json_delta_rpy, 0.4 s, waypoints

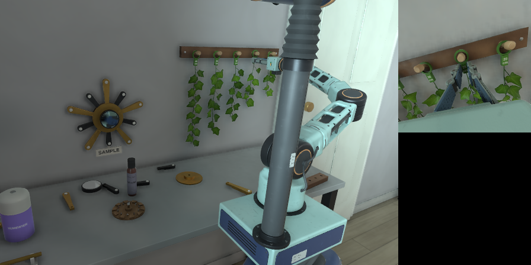R 702 -440 505, 100 0 0, 0 -100 1, 16. Base. Camera -498 604 635, 81 -49 -32, -50 -86 5

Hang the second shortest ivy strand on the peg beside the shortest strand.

{"arm": {"position": {"x": 6.2, "y": -0.4, "z": -7.1}, "rotation": {"roll": 0.0, "pitch": 0.0, "yaw": -0.1}, "grip": 0.09}, "base": {"forward": 0.4, "left": -0.6, "turn_left": 0.0}}
